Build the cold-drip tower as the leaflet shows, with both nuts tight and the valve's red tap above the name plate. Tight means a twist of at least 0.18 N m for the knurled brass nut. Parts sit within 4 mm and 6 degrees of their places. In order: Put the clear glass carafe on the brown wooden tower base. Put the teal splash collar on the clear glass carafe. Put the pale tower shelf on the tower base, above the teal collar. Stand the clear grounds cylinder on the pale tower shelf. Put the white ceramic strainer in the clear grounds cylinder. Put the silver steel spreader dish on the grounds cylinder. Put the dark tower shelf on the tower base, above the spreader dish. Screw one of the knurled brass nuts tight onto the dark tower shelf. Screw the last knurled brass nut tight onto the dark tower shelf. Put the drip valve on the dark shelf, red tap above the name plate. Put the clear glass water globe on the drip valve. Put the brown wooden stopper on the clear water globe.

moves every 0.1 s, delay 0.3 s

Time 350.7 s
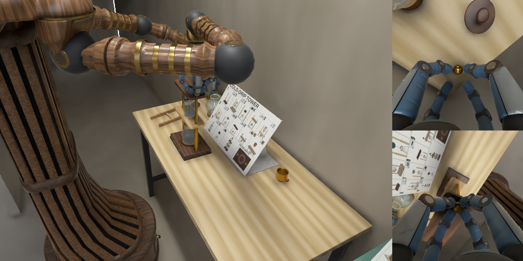C535 R495641528500600500400500498020t500480678i520499678m501519678r481499678e516569426 L517716669500600500408500461041t500530679i530500679m500470679r470500679e421606650

R499500499500547500500 Le506501495
R499500499500547500500
R499500499500548500500
R499500499501548500500
R499500499501547500500e500501499
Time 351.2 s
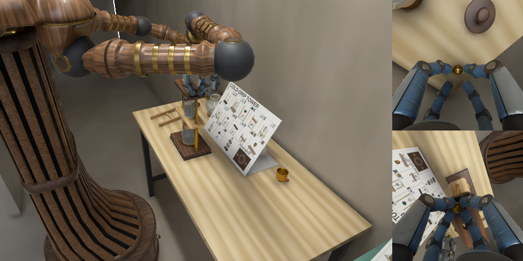C535 R495641528500600500436500577020t500480678i520499678m500519678r480499678e515566426 L517716669500600500408500461041t500530679i530500679m500470679r470500679e421607651

R499500499500547501500e500497501
R499500499500547501500
R498500499500547500500e500498502
R498500499500547500500t501509496r511500495
R498500499500547500500
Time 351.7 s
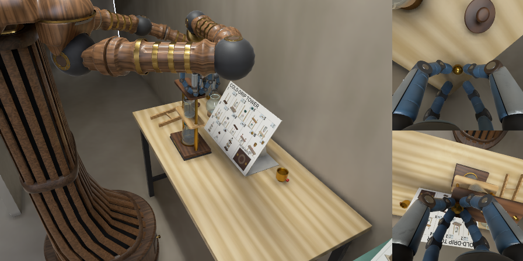C535 R495641528500600500522500598020t500480678i520499678m500519678r480499678e515565426 L517716669500600500408500461041t500530679i530500679m500470679r470500679e421607650

R499500499501547500500e500499500
R499500500501547500500
R499500500500548500500e500496503
R499500500500548500500
R499500500500547500500
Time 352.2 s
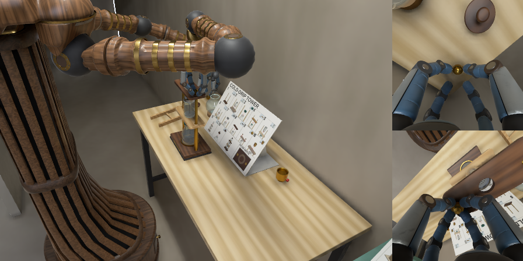C535 R495641528500600500590500543020t500480678i520500678m500520678r480500678e515564426 L517716669500600500408500461041t500530679i530500679m500470679r470500679e421607650

R499500499501547500500e500499500
R499500499501547500500
R499500500500533500500t501508495i488499493m501487493
R499500500500513500500
hold
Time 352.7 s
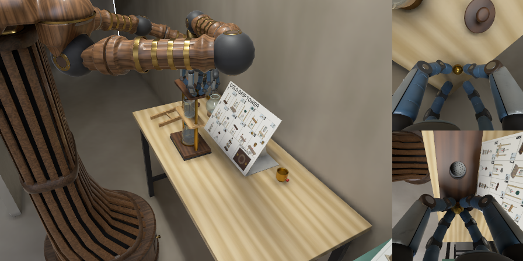C535 R495641528500600500589500455020t500480678i520500678m500520678r480500678e515562426 L517716669500600500408500461041t500530679i530500679m500470679r470500679e421607650

hold
Rt500505497i492499496m501492496r508500496
R499499500500500500500t500501499i498500499m500498499r502500499e500498502
R499497500t500499500i501500500m500501500r499500500
R499495500500495500500t500499500i501500500m500501500r498500500
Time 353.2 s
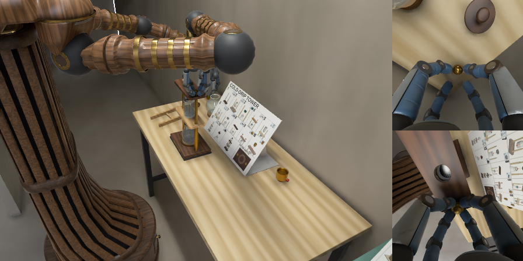C535 R495641528500600500572500431020t500480678i520499677m500520678r480500678e515561426 L517716669500600500408500461041t500530679i530500679m500470679r470500679e421607650

R499495499500478500500t500498500i502500500m500502500r498500500
R499496499500461500500t500497500i503500500r498500500e501504500
R499498499500454500500t500495500i505500500m500505499r495500499e501503500
R499499499500454500500t500495501i505500501m500506500r495500500
R499500499500454500500m500505500
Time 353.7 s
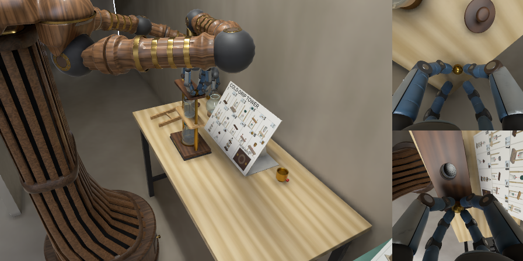C535 R495640528500600500586500448025t500478678i522500678m500523679r477500678e515561426 L517716669500600500408500461041t500530679i530500679m500470679r470500679e421607651

R499500499500454500500t500498501i503500501e501506499
R499500499500454500500
R499499499500455500500e501504500
R499499499500455500500
R500500499500454500500e500503502
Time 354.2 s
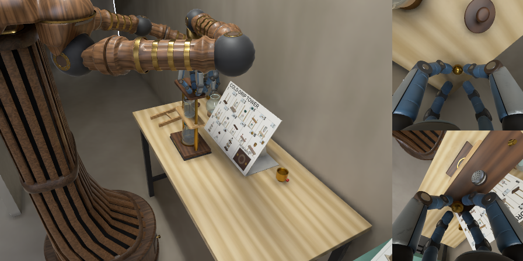C535 R495639528500600500594500534036t500473679i527500679m500528678r473500678e515563426 L517716669500600500408500461041t500530679i530500679m500470679r470500679e421607651

R500500499500454500500
R499499499500454500500
R499499499500454500500e501504502
R499500499500454500500
R499500499500454499500e501504500
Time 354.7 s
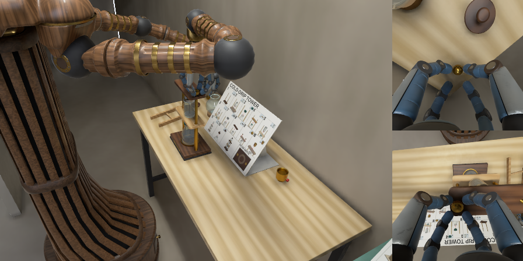C535 R495639528500600500534500594036t500472679i528500679m500528678r473500678e515565426 L517716669500600500408500461041t500530679i530500679m500470679r470500679e421607651

R499500499501455499500
R499499499500455500500e500502502
R499499499500454500500
R499499500500454500500e501503501
R499499499500454500500
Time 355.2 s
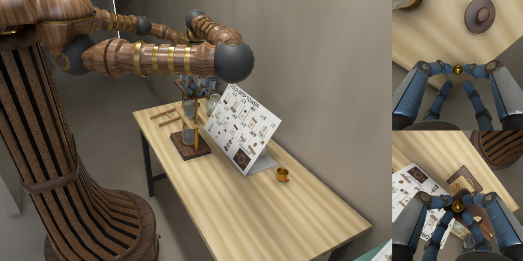C535 R495639528500600501449499586036t500472679i528500679m500528678r473500678e515567425 L517716669500600500408500461041t500530679i530500679m500470679r470500679e421607651

R499500499500454499500
R499501499500454500500e501504501
R499500499500455500500 Le505502496
R499500499500455500500e500501502
R499499499500454500500
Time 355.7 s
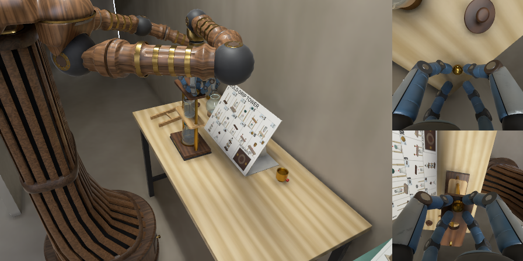C535 R495640528500600500401500514036t500472679i528500679m500528678r473500678e515569426 L517717669500600500408500461041t500530679i530500679m500470679r470500679e421607650

R499497499501454499500e500503501
R499499499501454500500
R499501498500454500500e501504500
R499501498500454500500 Le505504496
R500499499500454500500e500500503
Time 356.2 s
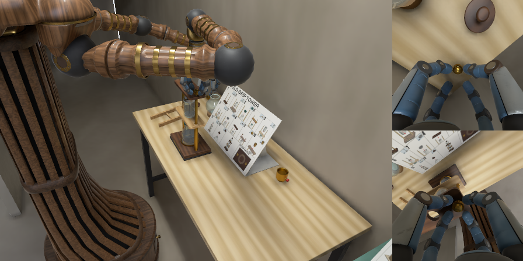C535 R495639528500600500426500433036t500472679i528500679m500528678r473500678e515570426 L517716669500600500408500461041t500530679i530500679m500470679r470500679e421607651

R499499499500457500500
R499498500500472500500
hold
hold
hold
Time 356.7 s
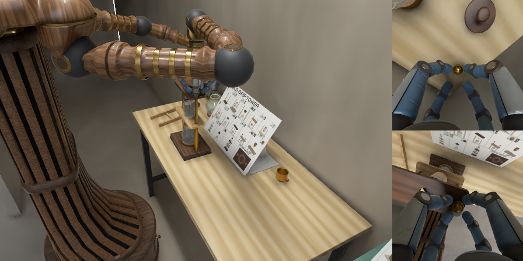C535 R495639528500600499500499400036t500472679i528500679m500528678r473500678e516570426 L517716669500600500408500461041t500530679i530500679m500470679r470500679e421607651

Rt500502500i498500500m500499500r501500500
R499500499t500505500i495500500m500496500r504500500
hold
R499500498501503499500t500505500i495500500m500496500r504500500
R499500498501519499500i496500500m500496500r504500500
R499499499500537500500t500502500m500496500r504500500e500499502
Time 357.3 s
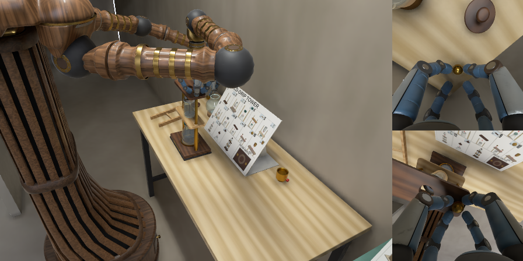C535 R495640528499600499503499400032t500475679i526500679m500527678r474500679e516571426 L517716669500600500408500461041t500530679i530500679m500470679r470500679e421607651

R499499499500545500500i498500499m500499500r501500500 Le505502496
R499499499500546500500t500505497i493501496m500495497r505500497
R499499499500546500500t500509495i487501493m500490494r510500494
R499501499500545500500t500509495i487501493m500489494r512500493
R499500499500545500500i487501493e500499502
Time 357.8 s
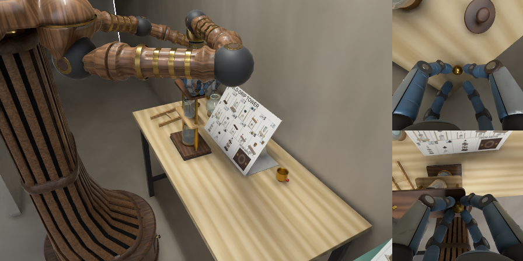C535 R495640528500600500450500413024t500478679i522499679m500523679r478500679e515570426 L517716669500600500408500461041t500530679i530500679m500470679r470500679e420608652

R499499499500546500500
R499499499500546500500
R499499499500546500500m499490495r510499495e501498500
R499499499500546500500
R498500499500546500500e500496502
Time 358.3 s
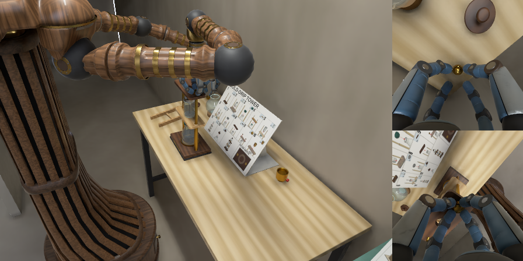C535 R495640528500600500401500483020t500481678i520499678m500521677r480501677e515569426 L517716669500600500408500461041t500530679i530500679m500470679r470500679e420608652

R498499499501546500500
R499499500500545500500
R499500500500545500500e501498501
R499499500500546500500
R499499500500546500500e500496502
